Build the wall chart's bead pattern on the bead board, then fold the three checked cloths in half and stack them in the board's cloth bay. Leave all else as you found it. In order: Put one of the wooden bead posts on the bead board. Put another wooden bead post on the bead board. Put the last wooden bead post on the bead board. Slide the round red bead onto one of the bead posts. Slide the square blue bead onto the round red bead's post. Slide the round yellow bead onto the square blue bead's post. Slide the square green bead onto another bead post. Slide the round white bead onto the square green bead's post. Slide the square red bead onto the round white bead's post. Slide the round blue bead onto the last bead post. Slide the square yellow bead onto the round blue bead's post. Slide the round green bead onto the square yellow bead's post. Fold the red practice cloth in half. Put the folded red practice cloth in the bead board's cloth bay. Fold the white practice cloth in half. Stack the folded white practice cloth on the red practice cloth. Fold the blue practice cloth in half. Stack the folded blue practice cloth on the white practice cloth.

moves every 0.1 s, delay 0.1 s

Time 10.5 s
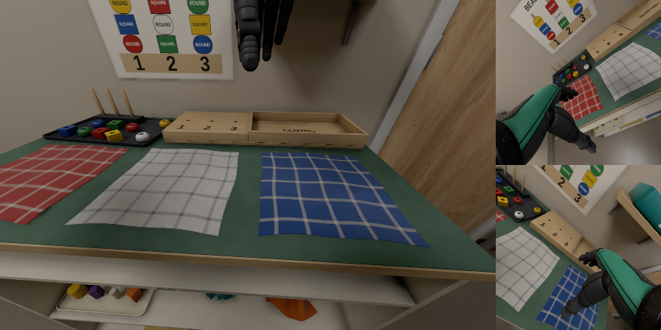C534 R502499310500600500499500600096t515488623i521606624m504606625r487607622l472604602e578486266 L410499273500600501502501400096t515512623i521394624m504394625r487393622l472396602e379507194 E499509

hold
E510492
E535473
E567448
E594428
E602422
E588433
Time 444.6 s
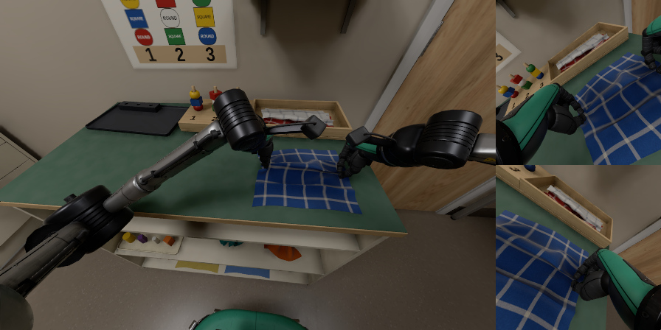C547 R563584323488599501511500599000t516538623i517554624m507544566r490540559l479540553e626522238 L512575326512599502483504402000t516460623i518446624m507455563r490457556l478458551e428570286 E506531

R500494500t499498501i499502501m500500503r500500503l500500502
Rm500500504l500499503
Rt500494501i499506501r500500503
Rt500493501i499508501m499500502r500500502
Rt500494500m499500502r500500502l500500502
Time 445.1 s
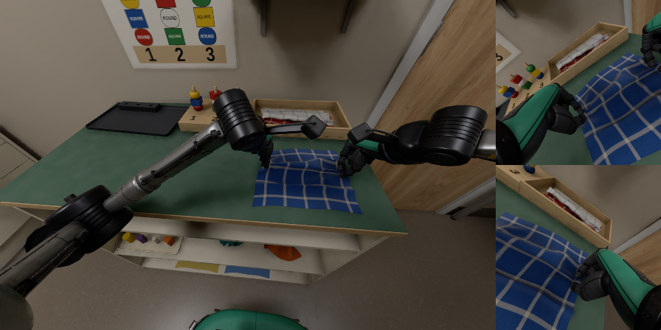C547 R563583323488599501511500599004t515533624i516560625m507544570r490541562l478540556e626522237 L512575326512599502483504402000t516460623i518446624m507455563r490457556l478458551e428570286 E506531

Rt500499500i500502500m500500502r500500502
R500498499499500500500t500496500i500504500m500500502r500500502
R500496499m500500502r500500502l501500502
R500495499m500500502
R500496499r500499501
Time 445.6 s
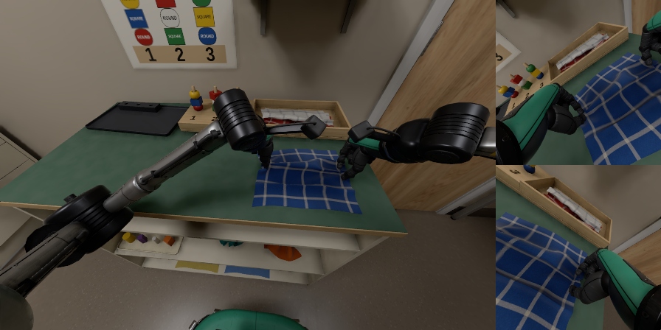C547 R563582322488599500511501599014t515527625i515567626m506544573r490541565l479539559e626521237 L512575326512599502483504402000t516460623i518446624m507455563r490457556l478458551e428570286 E506531

R500497499
hold
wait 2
R500500500t500497500i499503500
R500502500
R500503500501500500500i500502500
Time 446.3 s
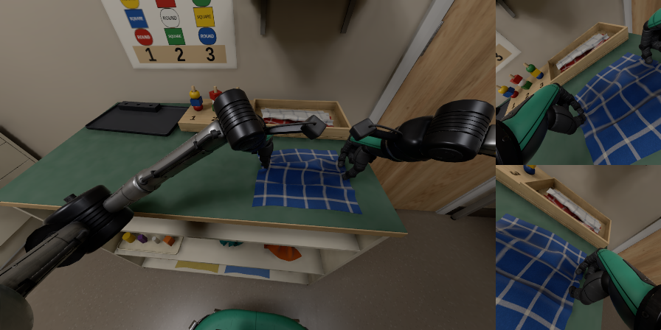C547 R563581322488599500511501599017t515525625i515569626m506544574r490540566l479539560e626521237 L512575326512599502483504402000t516460623i518446624m507455563r490457556l478458551e428570286 E506531

R499504500
R500505500
R500505500
R500504499
R500503499
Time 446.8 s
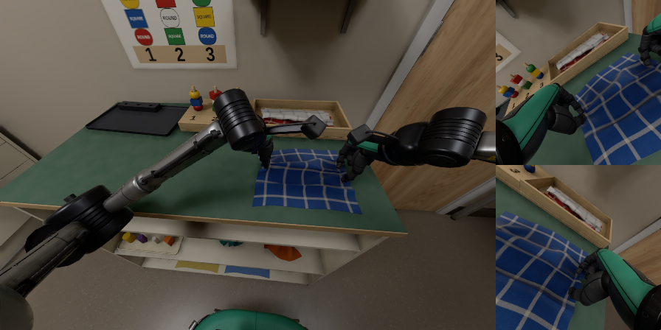C547 R563583322488599501511500599019t515523625i515570626m506544574r490540566l479539560e626522237 L512575326512599502483504402000t516460623i518446624m507455563r490457556l478458551e428570286 E506531

hold
hold
R500501500
Re500496501
hold
Ri499501500
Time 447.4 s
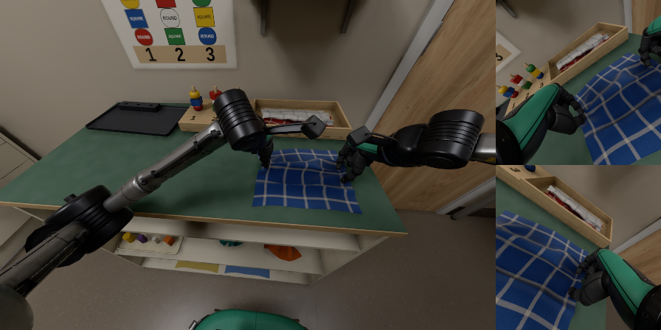C547 R563584322488599501511500599019t515523625i515570626m506544574r490540566l479539560e626522237 L512576326512599502483504402000t516460623i518446624m507455563r490457556l478458551e428570286 E506531

hold
Rt500501500i499499500
Rt501506499i501494499l500500499
Rt501512498i501489498m500500497r500500497l500500497
Rt501515496i502486496
Rt501512498i501492498m500500497r500500497
Rt500504500i500498500m500500497r500500497l501501498
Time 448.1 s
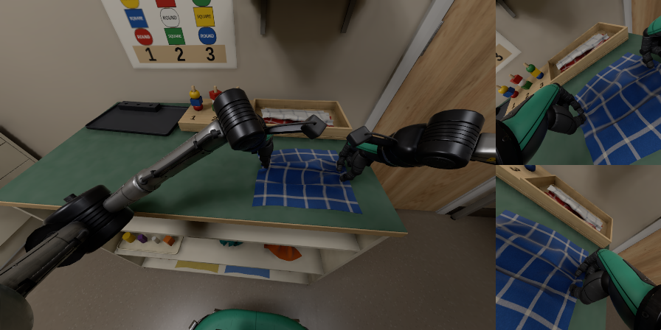C547 R563584322488599501511501599005t516532623i516560624m507544572r490540564l479540557e626521237 L512575326512599502483504402000t516460623i518446624m507455563r490457556l478458551e428570286 E506531

Rt499498501i499503501m500500497l501501498
Rt499497501i499503501m500500497r500500497l500500498
Ri499502501m500500497r500501498l500500498
Rt500497501i500502501m500500499r499502500l500500499
Ri500502501m500500502r499501501l500500501
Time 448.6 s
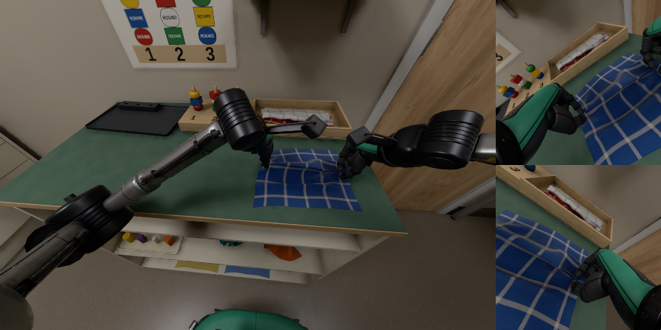C547 R563584322488599501511500599003t515535623i516560624m507544567r490541560l479540554e626521237 L512575326512599502483504402000t516460623i518446624m507455563r490457556l478458551e428570286 E506531

Rr500500502l500499502
R500500500499500500500t500498501m500500503r500500503l500499503
R500501500m500500503
R500501500499500500500r500500502
Rl501500501
hold
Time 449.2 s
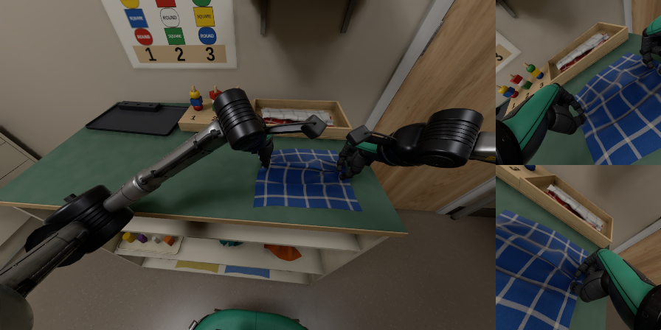C547 R563584322488599500511501599004t515534624i516561625m507544571r490541563l478539557e626521238 L512575326512599502483504402000t516460623i518446624m507455563r490457556l478458551e428570286 E506531

Rm499500501r500500501
Rl500500501
Rt499497501i499502501m500500501
R500502499t500496501i499503501m500500502r500500501l500500501
R500502499499500500500r500500502l500500501
Rt500495500i499504500
hold
Rt499495500i499504500
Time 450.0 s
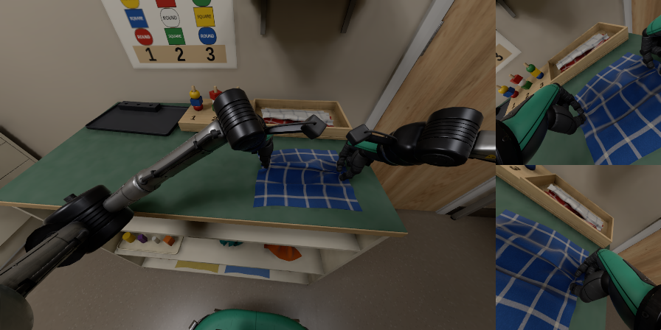C547 R563584322488599499511502599007t515531624i516562625m506544574r490541566l478539559e626521238 L512575326512599502483504402000t516460623i518446624m507455563r490457556l478458551e428570286 E506531

Ri499505501
hold
Rt500500501i500503502
Rt500503501i500499501
Rt500503500i500499500
Rt501518495i502485495m500500498r500500498l501500499
Rt503529489i505474489m500500497r500500497l501500497
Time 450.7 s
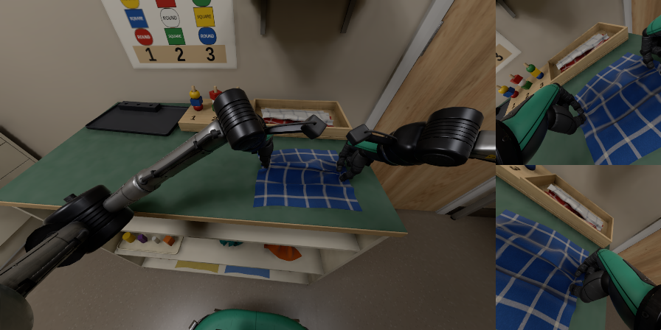C547 R563584322488599499511502599008t515530625i516562625m506544574r490541566l478539559e626521238 L512575326512599502483504402000t516460623i518446624m507455563r490457556l478458551e428570286 E506531

Ri504478490m500500497
Rt502517493i503487494m500500497r500500497
R500501501t502513495i502491496m500500497r500500497l501500498
Rt501510497i501494498m500500497l501501498
Rt500506498i499497499m500500497r500500497l500500498
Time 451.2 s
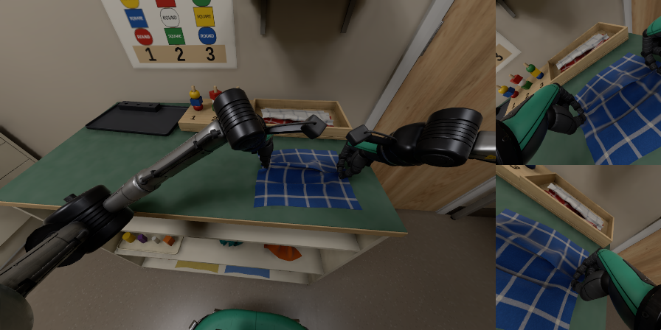C547 R563584322488599499511502599000t516539623i519553623m506544570r490540562l479539556e626521238 L512575326512599502483504402000t516460623i518446624m507455563r490457556l478458551e428570286 E506531

Rt500503499i499499500m500500497l500500498
Rt500504499i499498500m500500497r500500497l500500498
Rt501512496i501491497r500501498l500501499
Rt502520492i503483492l500501499
Rt502521491i503482492m500501498r499501499l500501499
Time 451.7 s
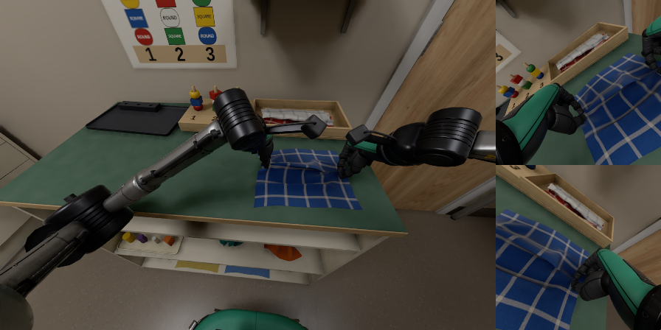C547 R563584322488599499511502599000t515538623i517553623m506544565r490541558l479540553e626521238 L512575326512599502483504402000t516460623i518446624m507455563r490457556l478458551e428570286 E506531

R500501500501500500500r499501499
Rt502521491r500501498l500501499
Rt502522491i500482491m500500499l500501499
Rr500501499
hold
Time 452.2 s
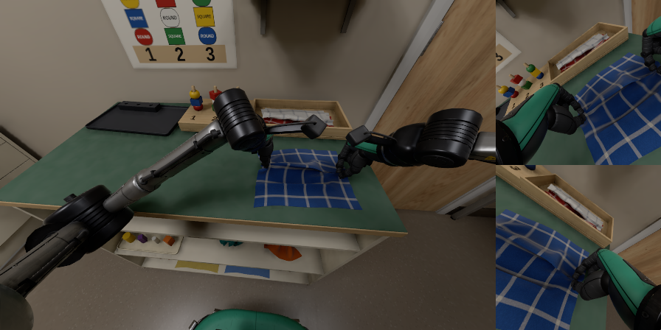C547 R563584322488599500511502599000t515539623i519553624m506545563r490542556l478542551e626521238 L512575326512599502483504402000t516460623i518446624m507455563r490457556l478458551e428570286 E506531

Rt503522491i502481491
hold
hold
R501500500t504523491
R501499500
R501496500
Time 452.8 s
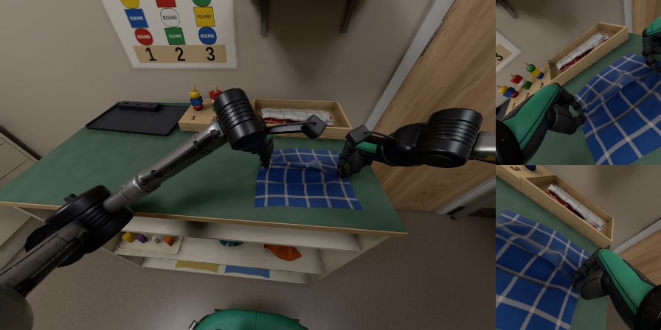C547 R563584322488599500511502599000t513539623i517553624m506545563r490543556l478542551e626521238 L512575326512599502483504402000t516460623i518446624m507455563r490457556l478458551e428570286 E506531

R501494500501500500500t504523490i504480490
R500492500i504479490
R500492499502500500500
R500491499
R500490499502500499500
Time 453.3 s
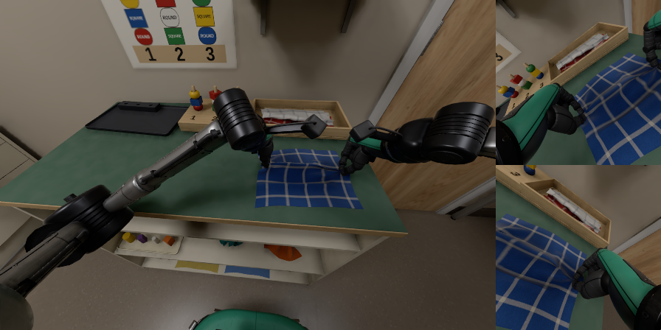C547 R563581322488599501511500599000t514540624i517553624m506545563r490543556l478542551e626521237 L512575326512599502483504402000t516460623i518446624m507455563r490457556l478458551e428570286 E506531

R500490500502500499500
R500492500
R500494500502500500500
R500495499
hold
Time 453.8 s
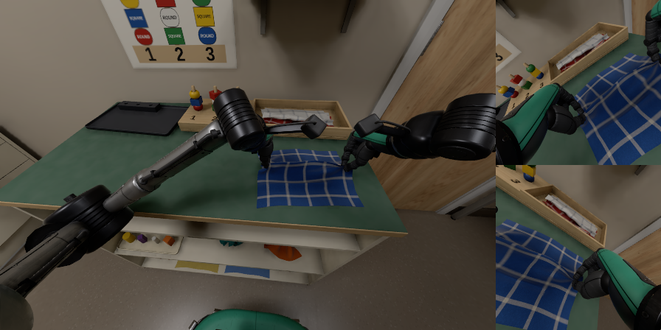C547 R563577322489599505511496599000t514540624i517553624m506545563r490543556l478542551e626521235 L512575326512599502483504402000t516460623i518446624m507455563r490457556l478458551e428570286 E506531

hold
hold
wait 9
R500496500501500500500 L500496500501500500500
R500492499503500500500 L499491500503500499500
R500488499505500499500 L499486500504500499500
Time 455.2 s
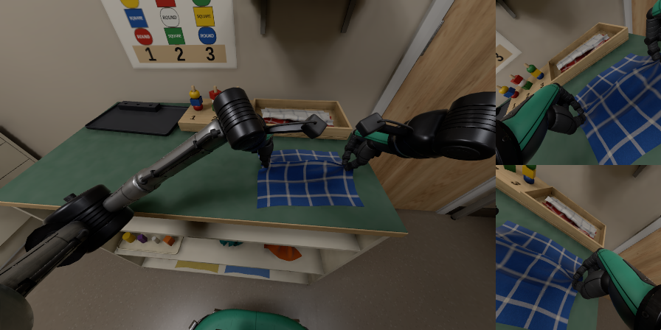C547 R563576322489599506511495599000t514540624i517553624m506545563r490543556l478542551e626521235 L512574326512599503483505402000t516460623i518446624m507455563r490457556l478458551e428570286 E506531

R500485498506500499500 L499483500506500499500e498492504
R500480499507500499500 L500479501507500499500e499490506
R500477499508499499500 L500476501509499499500e500490506
R499475499509499499500 L500473501509499499500
R500475500510499499500 L501473502510499499500
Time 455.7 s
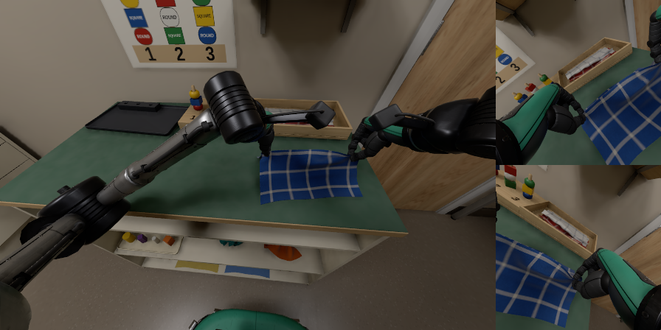C546 R561567321491598518510483598000t514540624i517553624m506545563r490543556l478542551e625522229 L510565326514598515483517403000t516460623i518446624m507455563r490457556l478458551e426566288 E506531

R500475501510500499500 L501473504510500499500
R501476503511500498500 L501473505511500498500
R501476505511500498500 L501474507511500498500
R501477506511499499500 L501475508511499499500
R501478508510499499500 L501476510510499499500
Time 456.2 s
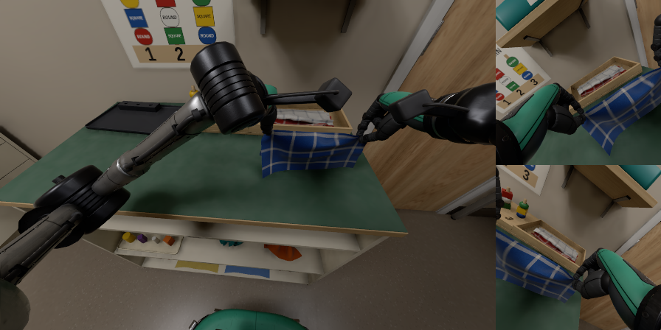C546 R562554323493593535509465593000t514540623i517553624m506545563r490543556l478542551e626523225 L511551329516593532484535408000t516460623i518446624m507455563r490457556l478458551e427562290 E506531

R501480510510500499500 L502478511510500499500
R500484514509500499500 L501482515510500499500
R500487518509500499500 L500487519509500499500e495493501
R501490522508499499500 L500490522508500498500e494494500
R500492524508499499500e496491512 L500491524508500498500
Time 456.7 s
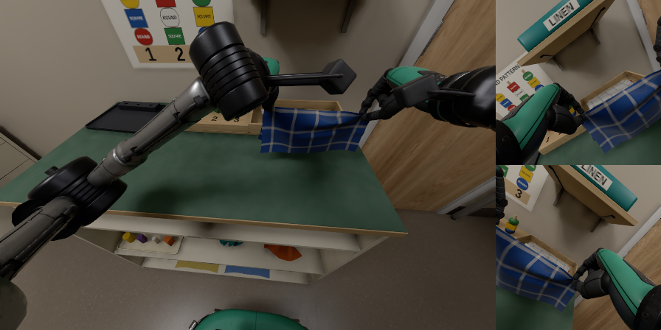C547 R564545332495586550507450586000t514540623i517553624m506545563r490543556l478542551e628522228 L513541338517586547486550414000t516460623i518446624m507455563r490457556l478458551e428557293 E506531

R501494525508500499500 L500493524508499499500
R501494525508500499500 L500494525507499499500
R501496525507500499500 L501495525507500499500
R501496525506500500500 L502496525506500499500
R502498526505500500500 L503498525505500499500
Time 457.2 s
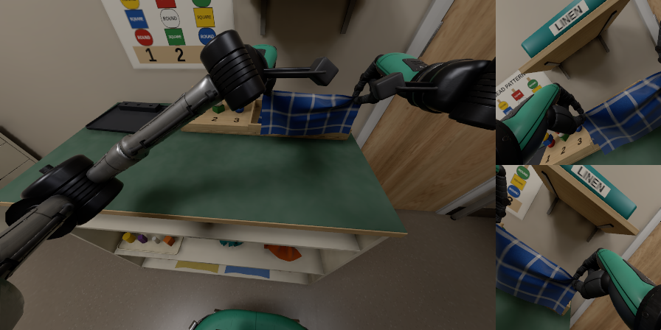C547 R565542344496580560506441580000t514540623i517553624m506545563r490543556l478542551e626519235 L513538350518580557487559420000t516460623i518446624m507455563r490457556l478458551e427556293 E506531

R503499526504500500500 L503499526504500499500
R504500526504500499500 L503500527504500500500
R504500526e493495515 L503500526503500500500
R504500526503500500500e492495516 L504500526503500499500e505496503
R504500526503500500500 L504500526503500499500e505495503
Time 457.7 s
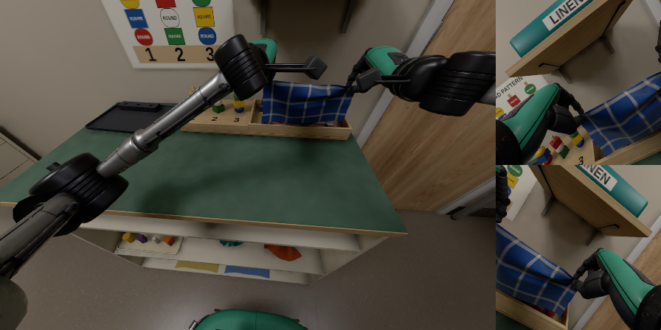C547 R566542359496576565505436576000t513540623i517553624m506545563r490543556l478542551e623517243 L515538365518576562488565425000t516460623i518446624m507455563r490457556l478458551e429556293 E506531

R504501526503500500500 L504501526503500499500
R504502526 L504502526
R503502526502500500500 L503502527502500500500
R503503527 L502501527
R502503527 L502503526
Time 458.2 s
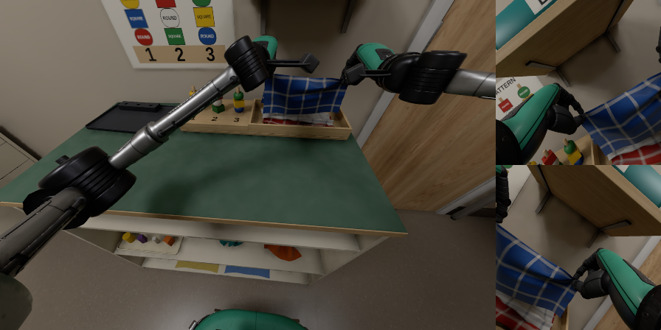C547 R568543373496574567505433574000t513540623i517553624m506545563r490543556l478542551e618516252 L517538379519574565488567427000t516460623i518446624m507455563r490457556l478458551e434554295 E506531

R502502526 L503503526501500499500
R502503526501500500500 L503503526
R503504526e486500517 L503503526e511492504
R503505525500501500500 L503505525500500500500
R503505524499501500500 L502506524499500500500
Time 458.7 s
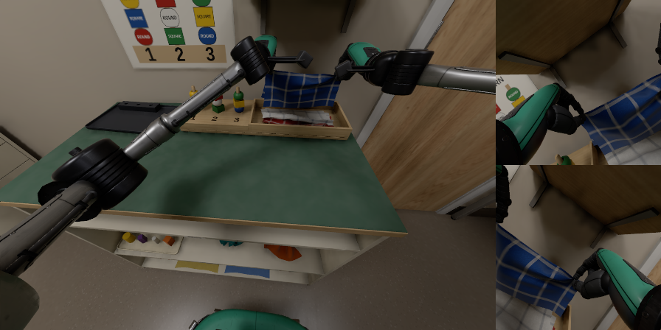C547 R570545387496574568505433574000t513540623i517553624m506545563r490543556l478542551e612517261 L518540393519573565488568427000t516460623i518446624m507455563r490457556l478458551e440551297 E506531

R502505521 L502505521498500500500
R502504517499500500500 L501503517
R501503512 L502502512
R501502508 L501502508500500500500
R501501504
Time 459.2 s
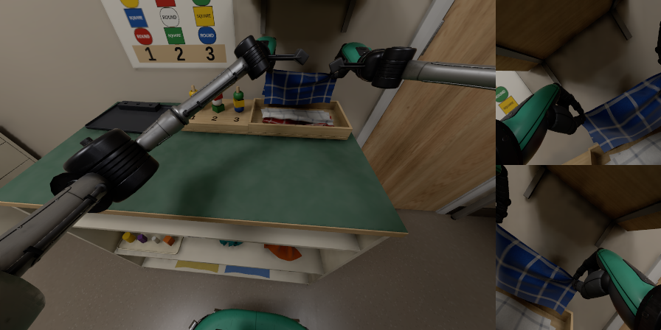C546 R569548394497575566506434575000t513540623i517553624m506545563r490543556l478542551e603517266 L518543401520575563488566426000t516460623i518446624m507455563r490457556l478458551e444548297 E506531

L500499501
hold
hold
hold
hold
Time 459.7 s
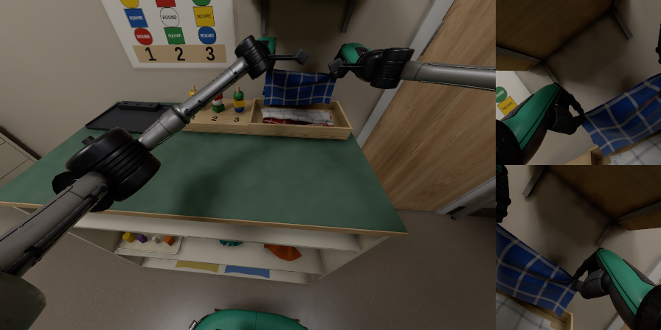C546 R570548395497575566506434575000t513540623i517553624m506545563r490543556l478542551e603517267 L518543402519575563488566426000t516460623i518446624m507455563r490457556l478458551e445547297 E506531

hold
hold
hold
hold
hold
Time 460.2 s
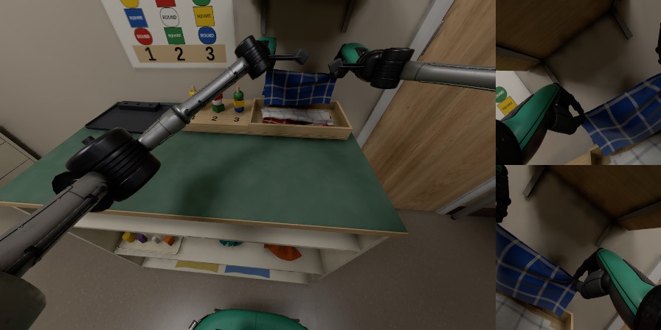C546 R570548395497575566506434575000t513540623i517553624m506545563r490543556l478542551e603517267 L518543402519575563488566426000t516460623i518446624m507455563r490457556l478458551e445547297 E506531

hold
hold
hold
hold
hold
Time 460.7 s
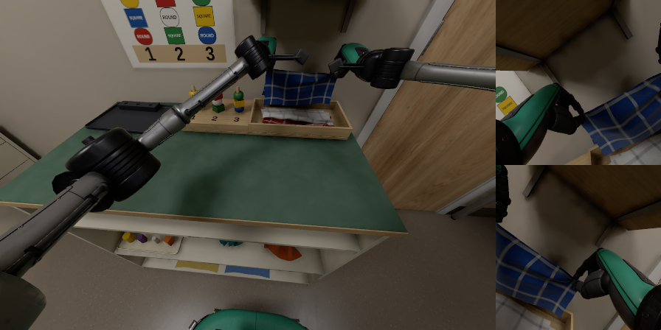C546 R570548395497575566506434575000t513540623i517553624m506545563r490543556l478542551e603517267 L518543402519575563488566426000t516460623i518446624m507455563r490457556l478458551e445547297 E506531

hold
hold
hold
hold
hold
hold
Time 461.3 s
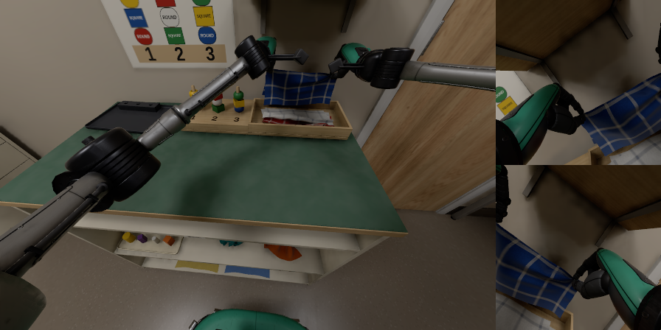C546 R570548395497575566506434575000t513540623i517553624m506545563r490543556l478542551e603517267 L518543402519575563488566426000t516460623i518446624m507455563r490457556l478458551e445547297 E506531

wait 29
R500500500499500500500 L500501500499500500500
R500501500498500501500 L500502500498500500500
R500503501497500501500 L500504500497500500500
R500505501496500500500 L500505499496500501500
R500506501494500500500 L500508499494500501500
R500507501493500501500 L500509500493500501500
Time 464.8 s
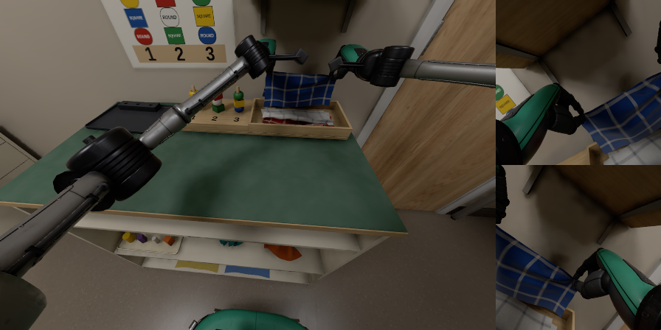C546 R570550395496577563506437577000t513540623i517553624m506545563r490543556l478542551e601516268 L518545402519577560487563423000t516460623i518446624m507455563r490457556l478458551e446547298 E506531

R500506501493500501500 L499511500493500500500
R500507501494500501500 L499511499494500501500
R500507501494500500500e494497503 L500512499494500501500
R500508500494500500500 L500511499494500501500
R500507497495500500500 L500510498494500500500
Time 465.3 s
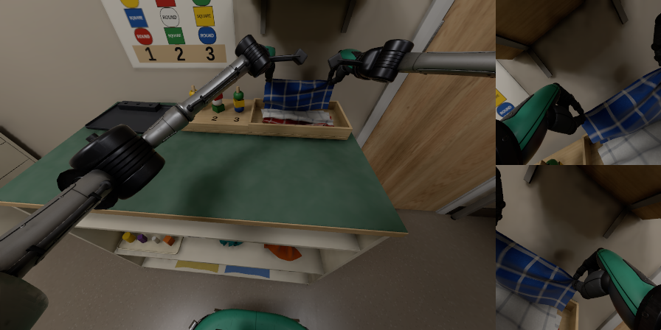C546 R570554396495584554507446584000t513540623i517553624m506545563r490543556l478542551e598512270 L518551401518584551486554417000t516460623i518446624m507455563r490457556l478458551e448546298 E506531

R499507494496500501500 L500508498496500500500
R499505491497500501500 L499507497497500501500
R499505489498500500500 L499506495498500501500
R499505489498500500500 L499506493498500500500
R498505489 L499506492
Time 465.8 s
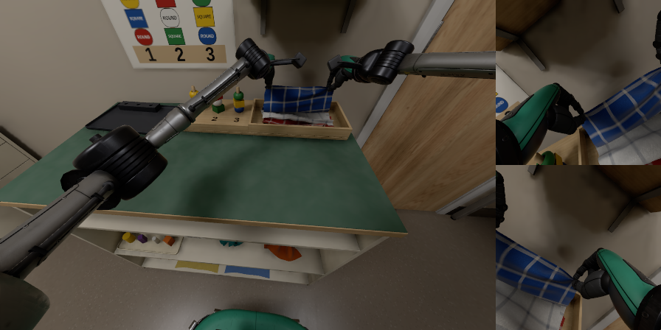C547 R571557395494587548507452587000t513540623i517553624m506545563r490543556l478542551e600511271 L519555401517587545486548413000t516460623i518446624m507455563r490457556l478458551e451546298 E506531

R499505490498500500500 L499505491499500500500
R499506491 L499506490498500500500
R499506491498500500500 L498506490e492503500
R499506491 L499506491498500500500
R499506491498500500500 L499506491
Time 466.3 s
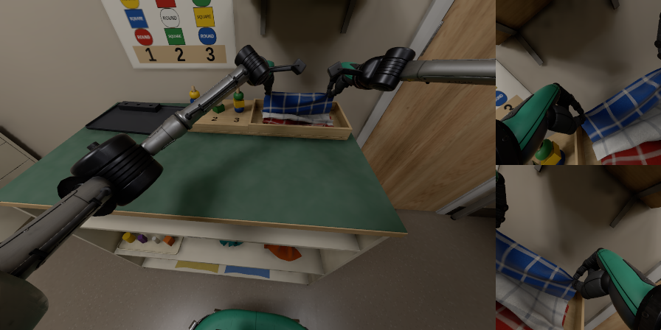C547 R570561389494589546507455589000t513540623i517553624m506545563r490543556l478542551e603511268 L519559397517589543487545412000t516460623i518446624m507455563r490457556l478458551e447549297 E506531

R499507491 L499507491498500501500
R499506491498500501500 L499507491498500501500
R498506491498500501500 L500506490498500500500
R499506491498500500500 L499506491498500500500
R499507491498500500500 L498506491498500500500
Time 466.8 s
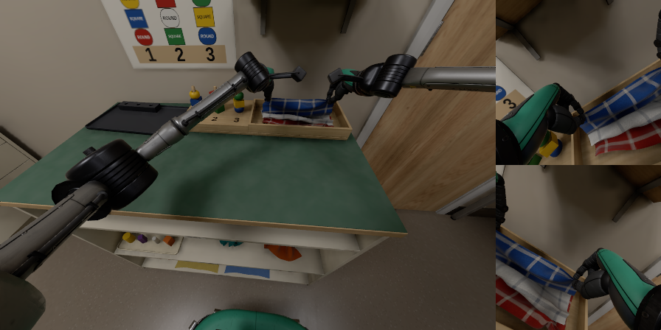C547 R569564385493590543508458590000t513540623i517553624m506545563r490543556l478542551e606512266 L518562392516590540486543411000t516460623i518446624m507455563r490457556l478458551e444552297 E506531

R500507492498500500500 L498507491498500500500
R499507492498500500500 L499508492498500500500
R499507492498500500500 L500507492498501500500
R499507492498500500500 L499508492498500501500
R499508492498500500500 L499508492498500501500
